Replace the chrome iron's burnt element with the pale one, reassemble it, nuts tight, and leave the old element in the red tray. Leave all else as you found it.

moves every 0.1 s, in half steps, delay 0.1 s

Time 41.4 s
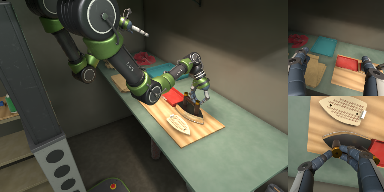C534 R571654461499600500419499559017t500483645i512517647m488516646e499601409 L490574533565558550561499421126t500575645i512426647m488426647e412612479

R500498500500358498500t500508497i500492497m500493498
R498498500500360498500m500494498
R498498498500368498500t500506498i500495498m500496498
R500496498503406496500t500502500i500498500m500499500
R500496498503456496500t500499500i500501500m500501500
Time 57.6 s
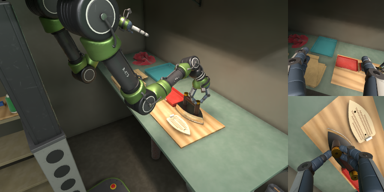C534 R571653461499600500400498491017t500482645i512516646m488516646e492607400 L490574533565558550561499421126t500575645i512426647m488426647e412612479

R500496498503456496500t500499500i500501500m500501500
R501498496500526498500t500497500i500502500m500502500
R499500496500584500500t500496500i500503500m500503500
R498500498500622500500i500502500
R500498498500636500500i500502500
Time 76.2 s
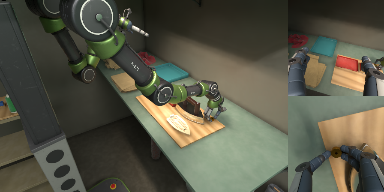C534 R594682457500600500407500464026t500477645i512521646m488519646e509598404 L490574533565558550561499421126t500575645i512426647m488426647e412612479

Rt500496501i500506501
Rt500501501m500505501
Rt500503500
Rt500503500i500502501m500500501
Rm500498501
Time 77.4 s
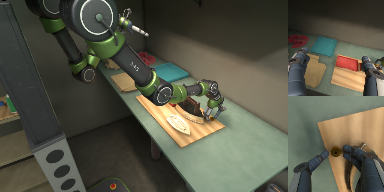C534 R594680457500600500406500465035t500474646i512526647m488525647e509599404 L490574533565558550561499421126t500575645i512426647m488426647e412612479

R482388510500534500500m500501500
R476392515500540500500m500501500
R471408520500544500500
R468424524500546500500
R464440527500548500500
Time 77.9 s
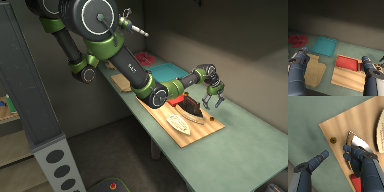C534 R590660459500600500401500487035t500474646i512526647m488525647e504601404 L490574533565558550561499421126t500575645i512426647m488426647e412612479

R461450529500548500500
R457458530500546500500
R455464532500546500500
R453472531500546500500
R453478533500546500500
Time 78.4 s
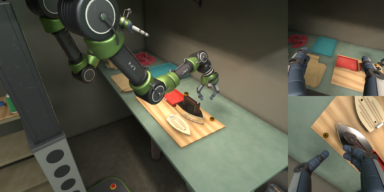C534 R582649466500600500402500521035t500474646i512526647m488525647e502600409 L490574533565558550561499421126t500575645i512426647m488426647e412612479

R452482535500546502500
R450484535500546502500
R450486535500546502500
R446488537500546500500
R444488538500546500500
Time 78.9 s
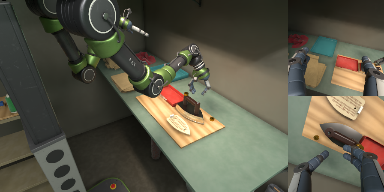C534 R572645473500600500415500553035t500474646i512526647m488525647e501597416 L490574533565558550561499421126t500575645i512426647m488426647e412612479

R444486540500546500500
R448486539500540500500
R455486532500534502500
R467490521500522502500
hold
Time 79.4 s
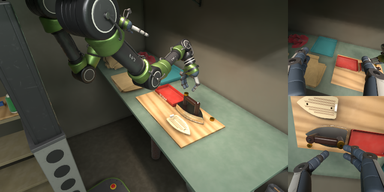C534 R561643482501600500436500577035t500474646i512526647m488525647e500592424 L490574533565558550561499421126t500575645i512426647m488426647e412612479

R492496501500504500500
R498498498500502500500
hold
hold
R500516498
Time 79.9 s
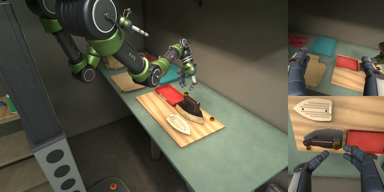C534 R559642483500600500440500580035t500474646i512526647m488525647e500591426 L490574533565558550561499421126t500575645i512426647m488426647e412612479

R500534498
R501548496
R501550496
R499542496
R498530498t500504500i500495500m500495500
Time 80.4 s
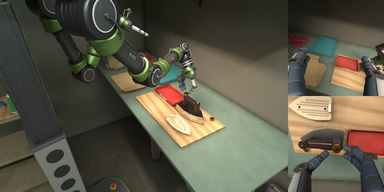C534 R559649483500600500440500580035t500474646i512526647m488525647e500591426 L490574533565558550561499421126t500575645i512426647m488426647e412612479

R498518498t500512500i500487500m500487500
Rt500512500i500487500m500487500
Rt500503499i500497499m500497499
Rt500510495i500492496m500492496
Rt500520490i500485493m500485493
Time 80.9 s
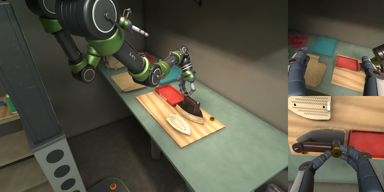C534 R559653484500600500440500580018t500482646i512517648m488517648e500591426 L490574533565558550561499421126t500575645i512426647m488426647e412612479

Rt500525487i500480491m500480491
hold
Ri500480492m500480492
Rt500523489
Rm500481492
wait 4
R498494498
hold
hold
R499494496500484500500
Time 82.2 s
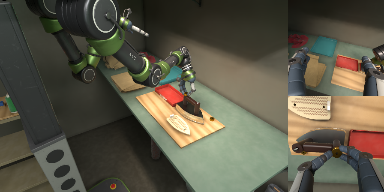C534 R559654483500600500440500580015t500484644i512516646m488515646e500591426 L490574533565558550561499421126t500575645i512426647m488426647e412612479

R499494496500470500500
R498494498500458500500
R498494498500450500500
R498494498500422500500
R498494498500392500500
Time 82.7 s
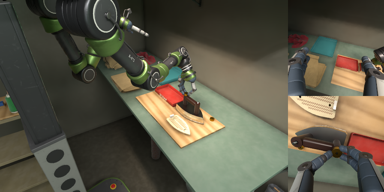C534 R559654484499600500425499566015t500484644i512516646m488515646e498594423 L490574533565558550561499421126t500575645i512426647m488426647e412612479

R498494498500370498500
R498494498500370498500
R498494498501406496500
hold
R498494498502480498500
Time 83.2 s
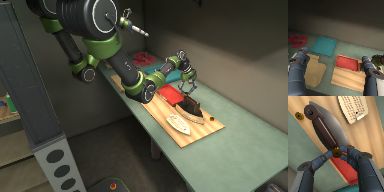C534 R559654484499600499400499491015t500484644i512516646m488515646e492603412 L490574533565558550561499421126t500575645i512426647m488426647e412612479

hold
hold
hold
R499494496500472500500t500519492i500483493m500484494
R498494498500444500500t500516493i500485494m500486495
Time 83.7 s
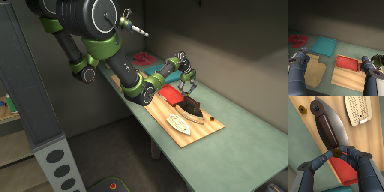C534 R559654484500600500402500482015t500484644i512516646m488515646e491604410 L490574533565558550561499421126t500575645i512426647m488426647e412612479

R498494498500422500500t500515494i500487494m500488495
R498496498502420498500t500511496i500490496m500491496
R498496498502440498500t500504499i500497499m500497499
R498496498502474498500t500499500i500501500m500501500
R501496496500534500500t500498500i500502500m500502500
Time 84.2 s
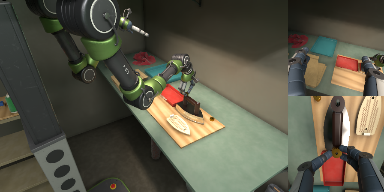C534 R559654484500600500420500440016t500483645i512516646m488516646e491606406 L490574533565558550561499421126t500575645i512426647m488426647e412612479

R501496496500586502500t500497500i500503500m500503500
R501498496500622500500
R498498498500636500500t500499499
R500498498500640498500i500502500m500502500
R500498498498642498500t500502501i500496500m500496500
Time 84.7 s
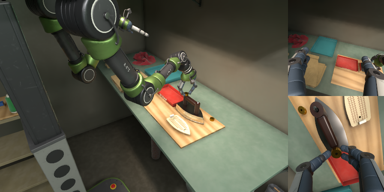C534 R559653484498600500400498492023t500479645i512520646m488519646e492603411 L490574533565558550561499421126t500575645i512426647m488426647e412612479

R500498498498642498500
R499496496498634498500t500502501i500495500m500495500
R499496494498596498500t500500499i500499500m500499500
R501496496498544500500t500505498i500497499m500497499
R501498496500472500500t500509496i500493497m500493497
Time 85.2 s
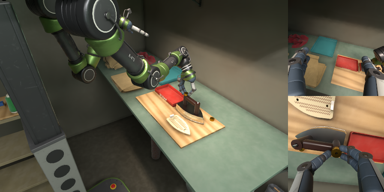C534 R559653484500600500436500577020t500480645i512517647m488517647e499592425 L490574533565558550561499421126t500575645i512426647m488426647e412612479

R500498498500416500500t500510497i500492497m500492497
R500498498500378500500t500506498i500494498m500494498
R500496498500364500500t500506498i500493498m500494498
R500496498500360498500
R500496498502360498500t500508498m500493498
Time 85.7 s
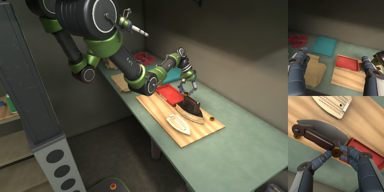C534 R559653484498600500406499534017t500482644i512516646m488516646e495599418 L490574533565558550561499421126t500575645i512426647m488426647e412612479

R498498500502358498500t500509497i500492497m500492497
R498498500502366498500t500508498i500493498m500494498
R500496498503404496500t500503499i500498499m500498499
R500496498502456498500t500499500i500501500m500501500
R500498498502526500500t500498500i500502500m500502500
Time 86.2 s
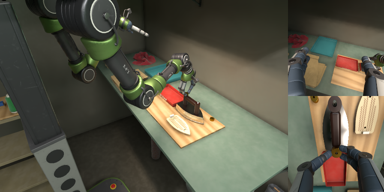C534 R559653484499600499418499443017t500482645i512516646m488516646e491605407 L490574533565558550561499421126t500575645i512426647m488426647e412612479

R500498498502584500500t500497500i500503500m500503500
R498498498502622500500
R499498496500638498500
R501498496500642498500i500503500m500502500
R501498496498642498500t500502501i500496500m500496500
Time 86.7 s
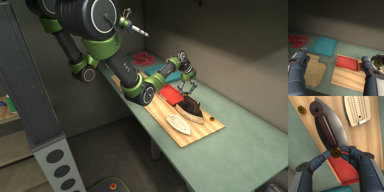C534 R559653484498600500400499492024t500479645i512519647m488519646e492603411 L490574533565558550561499421126t500575645i512426647m488426647e412612479

R500496498498642498500t500503501i500495500
R500496498498634498500t500503501
R501496496498594498500t500502500i500499500m500499500
R501496496498550500500t500505498i500497499m500497499
Rt500509496i500493497m500493497
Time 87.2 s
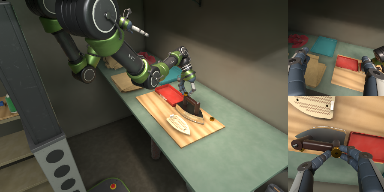C534 R559653484500600500436500577019t500481646i512517647m488517647e499592425 L490574533565558550561499421126t500575645i512426647m488426647e412612479

Rt500510496i500491497m500492497
Rt500507498i500493498m500493498
R499496496t500506498m500494498
Ri500493497
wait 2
R500498498502456500500
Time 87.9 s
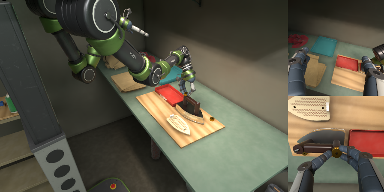C534 R559653483500600500443500582017t500483645i512516646m488517646e500591426 L490574533565558550561499421126t500575645i512426647m488426647e412612479

R500498498502410500500
R500496498500374500500
R500496498500362498500
R500496498500360498500
R500498498502360498500t500508497i500492498m500494498
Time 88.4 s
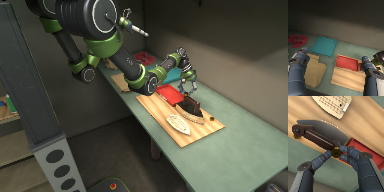C534 R559653484498600500406499534017t500482645i512516646m488516646e495599418 L490574533565558550561499421126t500575645i512426647m488426647e412612479

R498498498502358498500t500509496i500491497m500493497
R498496500502366498500t500507497i500493498m500494498
R500496500503404496500t500502499i500498499m500498499
R500496498502456498500t500499500i500501500m500501500
R500496498502526500500t500498500i500502500m500502500
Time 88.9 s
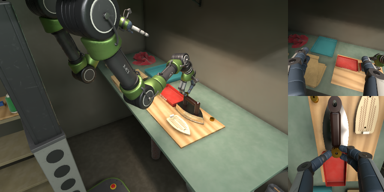C534 R559653484499600499418499443017t500482644i512516646m488516646e491605407 L490574533565558550561499421126t500575645i512426647m488426647e412612479

R501498496502584500500t500497500i500503499m500503500
R498498498500622500500t500497500i500503500
R498500498500638500500m500502500
R500498498500642498500i500502500m500502500
R501498496498642498500t500503501i500497501m500497501
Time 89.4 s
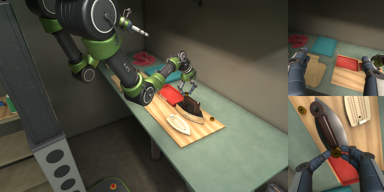C534 R559653484498600500400498492025t500478645i512520646m488520646e492603412 L490574533565558550561499421126t500575645i512426647m488426647e412612479

R501496496498642498500i500496500
R499496496498634498500i500495500m500495500
R501496496498594498500t500502500i500499500m500499500
R501496496498542500500t500505498i500496499m500496498
R501498496500472500500t500509496i500493497m500493497
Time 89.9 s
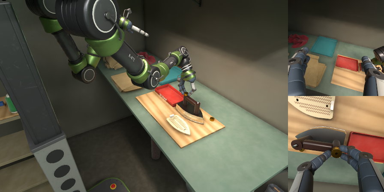C534 R559653484500600500436500577020t500480646i512517647m488517647e499592425 L490574533565558550561499421126t500575645i512426647m488426647e412612479

R500498498500416500500t500512495i500490496m500490496
R498498498500380500500t500509497i500491497m500492498
R498496498500364500500t500506498i500493498m500495499
R498496498500360498500t500507498
R500496498500358498500t500509497i500492497m500494498
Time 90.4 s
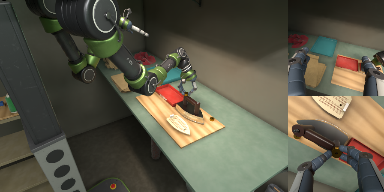C534 R559653484499600500406499535017t500482645i512516646m488516646e495599418 L490574533565558550561499421126t500575645i512426647m488426647e412612479

R498498498502358498500t500510496i500491497m500492497
R498498498502366498500t500508497i500493498m500494498
R500496498504404499500t500503499i500498499m500498499
R500496498504456499500t500499500i500501500m500501500
R500498498502526498500t500498500i500502500m500503500
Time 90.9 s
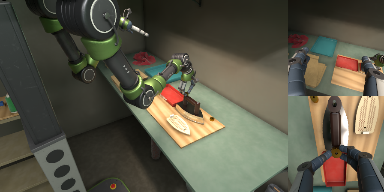C534 R559653484499600499418499443017t500482645i512516646m488516646e491605407 L490574533565558550561499421126t500575645i512426647m488426647e412612479

R501498496500584500500t500497500i500503500m500504500
R500498498500622500500t500497500i500503500
R500498498500636500500
R500498498500640498500t500499500i500502500m500502500
R500498498500642498500t500503500i500496500m500496500
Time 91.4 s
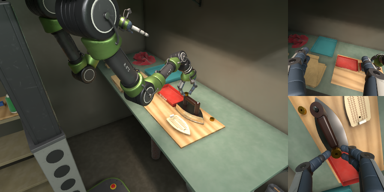C534 R559653484498600500400498492025t500478645i512520647m488520646e492603412 L490574533565558550561499421126t500575645i512426647m488426647e412612479

R498496498498642498500i500495500
R499496496498634498500t500504501i500495500
R501496494498596498500t500504501i500497500m500497500
R501496494498552498500t500502499i500498499m500498499
Rt500506497i500494498m500494498
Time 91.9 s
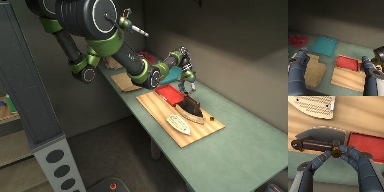C534 R559653483500600500436499577019t500481646i512517647m488517647e499592425 L490574533565558550561499421126t500575645i512426647m488426647e412612479

Rt500510495i500490496m500490496
Ri500490496m500489496
Rt500508497m500490497
R500496498500474500500i500491497m500491497
R502498500502430500500t500508497i500490497m500490497
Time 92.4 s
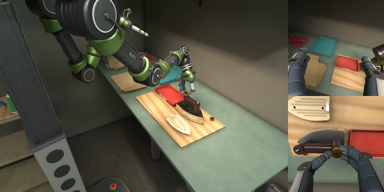C534 R559653483500600500443500582016t500483644i512516646m488517646e500591426 L490574533565558550561499421126t500575645i512426647m488426647e412612479

R502498500502390500500t500510496i500489496m500489496
R500496500502368500500
R500496500500362498500
R500498500500360498500t500507498i500493498m500494498
R500498500500360498500
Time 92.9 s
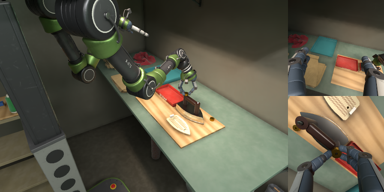C534 R559653484498600500401499514016t500482644i512515646m488516646e494600416 L490574533565558550561499421126t500575645i512426647m488426647e412612479

R500498500502358498500
R500496500503384496500t500504499i500496499m500497499
R500496500503426496500t500501500i500500499m500499500
R500498498502492498500t500499500i500501500m500501500
R500498498500558500500t500497500i500502500m500502500
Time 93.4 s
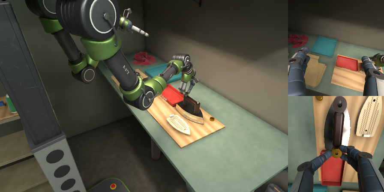C534 R559653484500600500421500438018t500482645i512517647m488517647e491605406 L490574533565558550561499421126t500575645i512426647m488426647e412612480

R499498496500606500500t500497500i500503500m500503500
R498498498500632500500
R501498496500640498500
R502498498498642498500i500502500m500502500
R501498496498642498500t500504501i500495500m500495500
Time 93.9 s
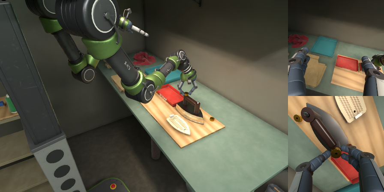C534 R559654484498600500401498513024t500478645i512520647m488520647e492602413 L490574533565558550561499421126t500575645i512426647m488426647e412612479

R501496496498642498500
R501496496498616498500t500504500
R501496496498572498500i500499499m500498499
R501496496498506500500t500507497i500495498m500495498
R501496496500442500500t500512495i500491496m500492496
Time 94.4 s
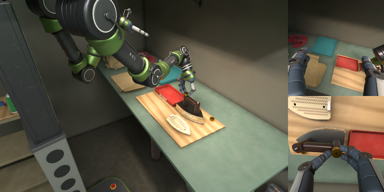C534 R559654484500600500441500580019t500481646i512517647m488517647e500591425 L490574533565558550561499421126t500575645i512426647m488426647e412612479

R500496498500394500500t500512495i500490496m500491496
R498496498500370500500t500510496m500492497
R498496498500362500500t500508497i500492497m500494498
R498496498500358498500t500509497i500491497m500493498
R498496498502358498500t500511496i500490497m500492498
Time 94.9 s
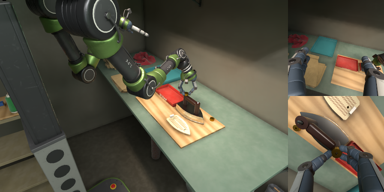C534 R559654484498600499401498515016t500483645i512516646m488515646e494600417 L490574533565558550561499421126t500575645i512426647m488426647e412612479

R498496498502358498500t500512495i500489496m500491497
R500496498502384498500t500506498i500495499m500496499
R500496498504426499500t500501500i500501500m500501500
R501496496504490499500t500498500i500502500m500502500
R501496496502558500500t500497500i500503500m500503500
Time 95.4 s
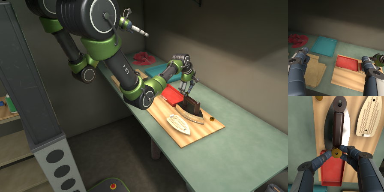C534 R559653484500600499421499438018t500482645i512518647m488516647e491605406 L490574533565558550561499421126t500575645i512426647m488426647e412612479

R501498496500606500500t500497500i500503500m500503500
R500498498500632500500i500503500
R500498498500640498500m500502500
R500496498500642498500t500499500m500502500
R500496498498642498500t500504500i500495500m500495500
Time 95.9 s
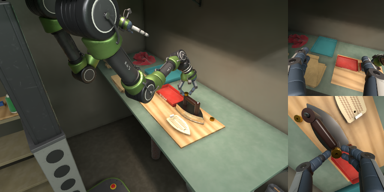C534 R559654484498600500401498513025t500478645i512521647m488520647e492602413 L490574533565558550561499421126t500575645i512426647m488426647e412612479

R498498498498640498500
R499496496498616498500t500504500i500495500
R499496494498572498500t500501499i500498499m500499499
Rt500506498i500496498m500496498
Rt500511496i500492497m500491497
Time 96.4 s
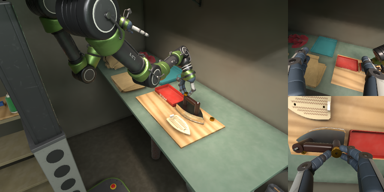C534 R559653484500600500441500581019t500481645i512517647m488517647e500592425 L490574533565558550561499421126t500575645i512426647m488426647e412612479

Rt500511496i500491497m500490496
Rt500511496i500490497m500489496
R500496498500492500500m500489496
R500498498500454500500
R500498500500410500500
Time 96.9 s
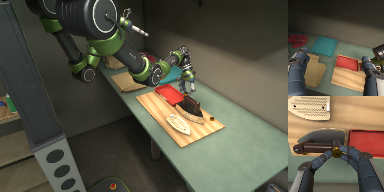C534 R559653483500600500440500580016t500483645i512516647m488516646e500591426 L490574533565558550561499421126t500575645i512426647m488426647e412612479

R500498500500378500500
R500496498500364500500
R500496498500360500500
R498496498500360498500
R498498500502360498500
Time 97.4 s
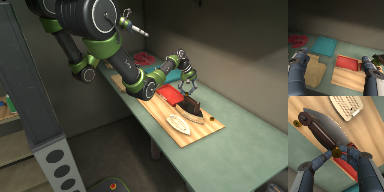C534 R559654484498600499400498504016t500483645i512516647m488516646e493601415 L490574533565558550561499421126t500575645i512426647m488426647e412612479

R498498500502366498500t500508497i500493497m500492497
R500496498502404498500t500503499i500498499m500498499
R500496498502456498500t500499500i500501500m500501500
R501498496502526498500t500498500i500502500m500502500
R501498496502586500500t500497500i500503500m500503500
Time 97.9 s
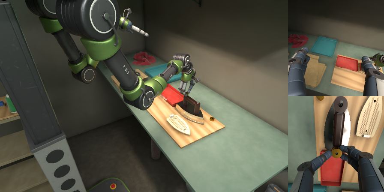C534 R559653484500600499421499439019t500482645i512518647m488518647e491605406 L490574533565558550561499421126t500575645i512426647m488426647e412612479

R499498496500622500500t500497500i500503500m500503500
R500498498500636500500
R500498498498640498500i500503500m500502500
R500498498498642498500t500503501i500495500m500496500
R498496498498642498500m500495500
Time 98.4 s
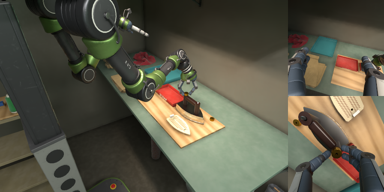C534 R559654484498600500403498522026t500478645i512521647m488521647e493601414 L490574533565558550561499421126t500575645i512426647m488426647e412612479

R499496496498634498500t500504500m500495500
R501496494498596498500t500501500i500499500m500499500
R501496494498544498500t500506497i500496498m500497498
R501496496500472500500t500510496i500493497m500493497
R500498498500414500500t500511495i500491496m500491496
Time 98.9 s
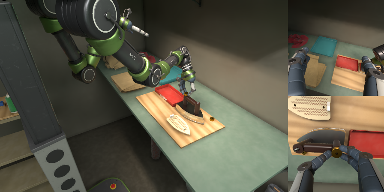C534 R559653483500600500440500580018t500482645i512517647m488517646e500591426 L490574533565558550561499421126t500575645i512426647m488426647e412612479

R500498498500378500500t500506498i500493498m500494498
R500496498500364500500
R500496498500360498500i500494498
R500496500502360498500t500508497i500493497m500494498
R498496500502360498500t500509497i500492497m500493498
